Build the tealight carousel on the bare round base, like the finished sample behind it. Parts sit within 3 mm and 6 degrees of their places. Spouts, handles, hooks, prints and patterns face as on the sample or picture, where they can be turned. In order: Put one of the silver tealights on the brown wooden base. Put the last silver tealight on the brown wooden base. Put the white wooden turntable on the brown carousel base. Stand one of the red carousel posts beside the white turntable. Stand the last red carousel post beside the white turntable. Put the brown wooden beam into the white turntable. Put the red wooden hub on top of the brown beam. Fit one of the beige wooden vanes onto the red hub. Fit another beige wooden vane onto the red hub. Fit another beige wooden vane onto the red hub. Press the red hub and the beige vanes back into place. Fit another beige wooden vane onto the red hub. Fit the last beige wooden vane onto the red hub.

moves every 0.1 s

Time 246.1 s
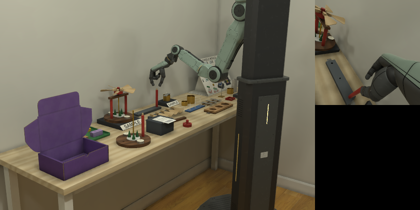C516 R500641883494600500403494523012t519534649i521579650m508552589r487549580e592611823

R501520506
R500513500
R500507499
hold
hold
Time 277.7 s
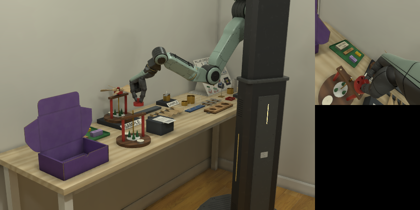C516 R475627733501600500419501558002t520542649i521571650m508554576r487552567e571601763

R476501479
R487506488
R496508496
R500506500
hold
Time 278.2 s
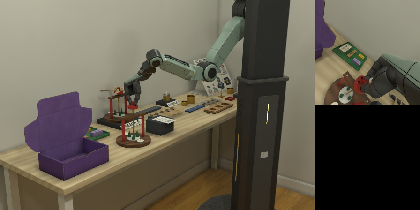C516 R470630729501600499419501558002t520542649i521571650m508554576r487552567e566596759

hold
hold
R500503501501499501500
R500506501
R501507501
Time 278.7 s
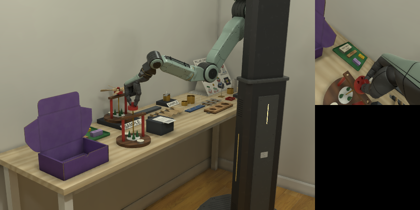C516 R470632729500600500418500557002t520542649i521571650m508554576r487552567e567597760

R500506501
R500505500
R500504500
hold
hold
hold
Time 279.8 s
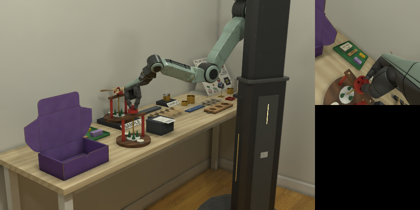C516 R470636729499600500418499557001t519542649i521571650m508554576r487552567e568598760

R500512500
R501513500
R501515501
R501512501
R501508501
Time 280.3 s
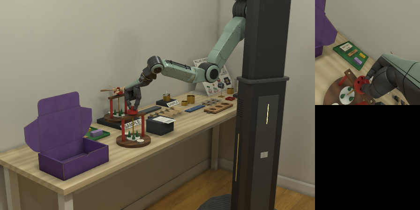C516 R470637729498600500418498557001t519542649i521571650m508554576r487552567e568598760

R501504500
R501500500
hold
R501500501
hold
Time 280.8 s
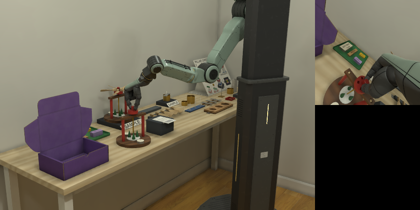C516 R470637729499600501418499557002t519542649i521571650m508554576r487552567e568598760

hold
Rt501507498i501493498
Rt500502499i500498499
Rt500499500i500501500
hold
Rt500499500i500501500
Ri500501500
Rt500497500i499503500
Rt501493500i499507500m500499503r500498503
Rt501492500i499509500m500498505r500497507
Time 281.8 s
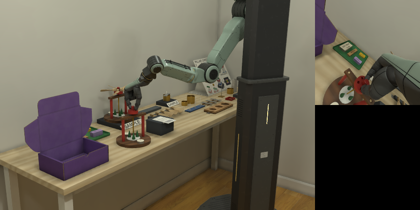C516 R470637729499600501418499557008t519537649i521575650m508554577r487552568e569598760

Rt500494500m500499509r500497508
Rt500495500r500498508
Ri500499500m500501505r500499506
Rm500500503
Rt500501500m500500503
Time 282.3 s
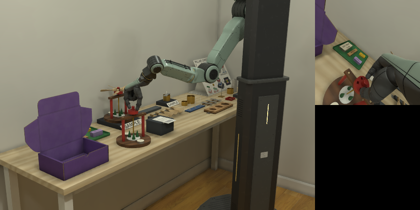C516 R470637729499600501418499557017t520530649i520581650m508552587r487548579e568598760

Rt500501500
Rm499500502
hold
R500499500t500501500i500499500
R500495500t500502500i500498500m500500501
R500489500t500507499i500493499m500500499r500500499
R500480500t499500500i499500500m500500501r500500501
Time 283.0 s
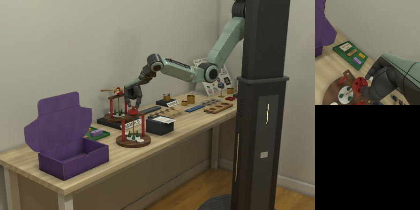C516 R470633729499600501418499557010t520535648i521577650m508552589r487548579e568598760

R502475503t500505499i500495499m500500499r500500499
R511482515500496500500t500498501i500502501m500500501r500500501
R520493529500492500500i500501500
R524503537499487499500
R525509540499483499500t500499500
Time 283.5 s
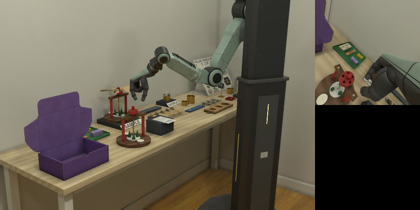C516 R477627740499600500412499547012t519534649i521578650m508552589r487548580e575605768

R524512541500482499500
R522512540500482499500
R520511541500482498500
R518511542500483498500
R516512543500483499500
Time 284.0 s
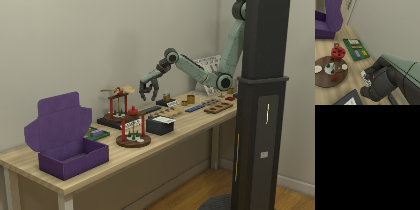C516 R490634765502600500401502511012t519533649i521578650m508552590r487548580e592615785

R513512544500482499500
R510512545500482499500
R507512545500482499500
R504512545500482499500
R502512546501482499500
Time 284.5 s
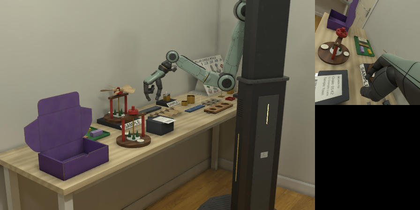C516 R495641790503600500403503475012t519533649i521578650m508552590r487548580e600617795

R499511546501482499500
R497511546501482499500
R496511546501482499500
R494512545500482500500
R494518540500482500500
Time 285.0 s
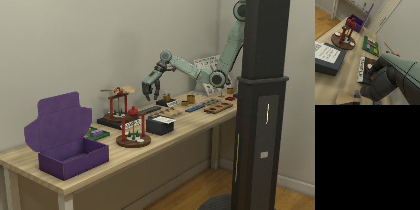C516 R492648816503600502418503443012t519533649i521578650m508552590r487548580e591614805

R495527533501482499500
R497537521502484499500
R498543511501488500500
R499541504501493500500
R500533501
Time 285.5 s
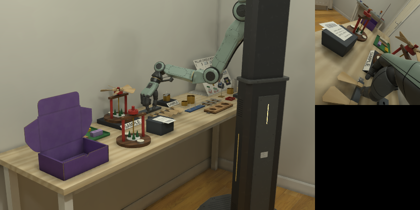C516 R491669824504600503433505426012t519533649i521578650m508552590r487548580e583611812

R501522500
R501513499
R500506499500500501500
R500502500
hold
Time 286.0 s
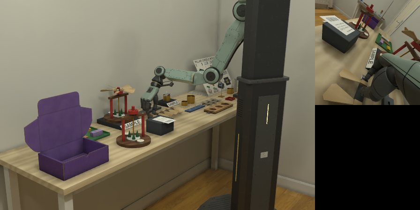C516 R491674824503600504433505426012t519533649i521578650m508552590r487548580e584611812

hold
R500499500t500502500
R499499500501500500500t500506500i500497501
hold
Rt500505500i500495500
Rt500505500i501493500
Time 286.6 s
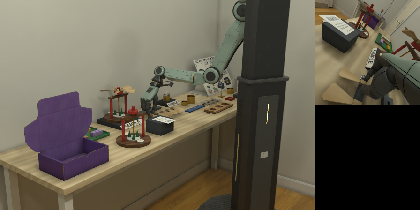C516 R491674824503600504433506426006t520538649i521576651m508552590r487548580e584611812

Rt500504500i501493500
Rt500505500i501494500
Rt500501500
Rt500507497i501492497m500500499r500500499
Rt501514495i502485494m500500496r500500496
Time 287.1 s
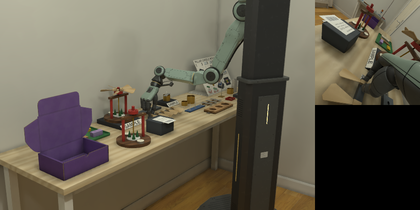C516 R491674824503600504433506426000t519542649i522569651m508552589r487548580e584611812

Rt502520493i503481492
R501495500m500500496r500500496
R501490499m500500496r500500497
R500485500m500500496r500500497
R500481500m500500496r500500497
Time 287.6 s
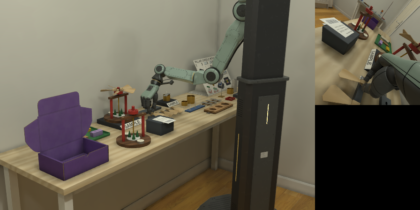C516 R491670824503600504433505426000t519543648i522568650m508552583r487548574e584611811

R500473499500502499500m500500496r500501497
R500465498499504499500
R501457496499508500500m500500497r500501497
R502452491499512500500t503519493m500501497r500501497
R503454481499514500500
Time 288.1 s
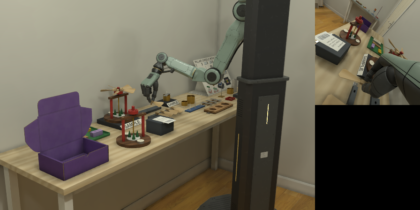C516 R492649822504600503424505435000t519543648i522568650m508553578r487550569e585612810

R504460471499514500500
R505474459499515499500t503518494m500501499r499502499
R505486451498515499500
R504490448498515500500
R503490447499515500500
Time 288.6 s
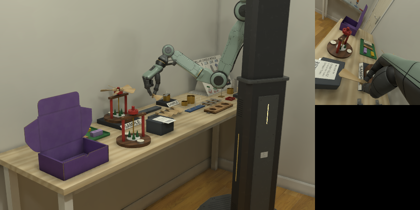C516 R494636802504600500410504456000t519543648i522568650m508554576r486552567e592615800

R500490447499515500500
R497491448499515501500
R494490449499515501500
R491490449498515501500
R487490449498515501500
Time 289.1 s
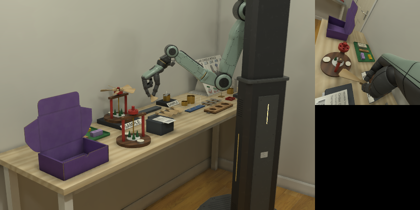C516 R492630770503600497401503487000t519543648i522568650m508554576r486552567e593615790

R484490450499515500500
R480489452499515501500
R478490453499515501500
R476490454499515501500
R475490455499514501500
